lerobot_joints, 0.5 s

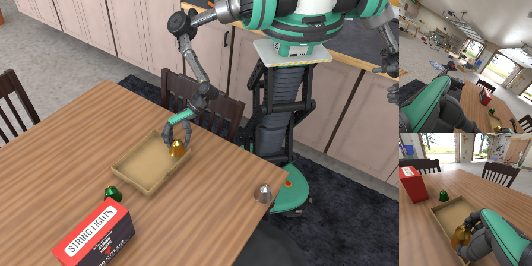R joints -48 50 22 124 2 -77 138, 297 -530 990, 51 -12 -85, -23 -97 -1, 41, tips 15 19 124, 21 74 125, 4 75 125, -12 69 122, -28 72 109. L joints 29 30 -12 115 85 -61 43, 449 36 1323, -21 -92 -33, -96 26 -13, 96, tips 15 12 123, 21 -106 124, 4 -106 125, -13 -107 122, -28 -104 102. Torso joints 437. Camera 1047 -584 1836, -68 12 -72, 17 99 1
{"right_j1.pos": -48.4, "right_j2.pos": 49.8, "right_j3.pos": 22.2, "right_j4.pos": 123.6, "right_j5.pos": 1.9, "right_j6.pos": -76.6, "right_j7.pos": 137.9, "right_grip.pos": 43, "right_thumb_x.pos": 15.3, "right_thumb_y.pos": 18.8, "right_thumb_z.pos": 124.1, "right_index_x.pos": 21.3, "right_index_y.pos": 74.5, "right_index_z.pos": 125.2, "right_middle_x.pos": 4.0, "right_middle_y.pos": 75.2, "right_middle_z.pos": 125.3, "right_ring_x.pos": -12.4, "right_ring_y.pos": 69.0, "right_ring_z.pos": 121.7, "right_little_x.pos": -27.8, "right_little_y.pos": 71.8, "right_little_z.pos": 109.2, "left_j1.pos": 29.0, "left_j2.pos": 29.8, "left_j3.pos": -12.4, "left_j4.pos": 115.1, "left_j5.pos": 84.9, "left_j6.pos": -61.4, "left_j7.pos": 43.2, "left_grip.pos": 100, "left_thumb_x.pos": 15.0, "left_thumb_y.pos": 12.0, "left_thumb_z.pos": 123.1, "left_index_x.pos": 21.1, "left_index_y.pos": -105.6, "left_index_z.pos": 124.2, "left_middle_x.pos": 4.0, "left_middle_y.pos": -106.2, "left_middle_z.pos": 125.3, "left_ring_x.pos": -12.6, "left_ring_y.pos": -106.9, "left_ring_z.pos": 121.5, "left_little_x.pos": -28.1, "left_little_y.pos": -104.4, "left_little_z.pos": 102.2, "t1.pos": 436.6}

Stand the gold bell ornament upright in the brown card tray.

{"right_j1.pos": -47.8, "right_j2.pos": 45.9, "right_j3.pos": 19.8, "right_j4.pos": 115.8, "right_j5.pos": -2.5, "right_j6.pos": -69.0, "right_j7.pos": 139.2, "right_grip.pos": 27, "right_thumb_x.pos": 15.2, "right_thumb_y.pos": 29.0, "right_thumb_z.pos": 122.4, "right_index_x.pos": 21.1, "right_index_y.pos": 67.8, "right_index_z.pos": 124.2, "right_middle_x.pos": 4.1, "right_middle_y.pos": 70.5, "right_middle_z.pos": 124.3, "right_ring_x.pos": -12.4, "right_ring_y.pos": 69.5, "right_ring_z.pos": 121.7, "right_little_x.pos": -27.7, "right_little_y.pos": 72.5, "right_little_z.pos": 109.1, "left_j1.pos": 29.0, "left_j2.pos": 29.8, "left_j3.pos": -12.3, "left_j4.pos": 115.2, "left_j5.pos": 84.9, "left_j6.pos": -61.4, "left_j7.pos": 43.3, "left_grip.pos": 100, "left_thumb_x.pos": 15.0, "left_thumb_y.pos": 11.9, "left_thumb_z.pos": 123.1, "left_index_x.pos": 21.1, "left_index_y.pos": -105.6, "left_index_z.pos": 124.2, "left_middle_x.pos": 4.0, "left_middle_y.pos": -106.2, "left_middle_z.pos": 125.3, "left_ring_x.pos": -12.6, "left_ring_y.pos": -106.9, "left_ring_z.pos": 121.5, "left_little_x.pos": -28.1, "left_little_y.pos": -104.4, "left_little_z.pos": 102.2, "t1.pos": 436.2}
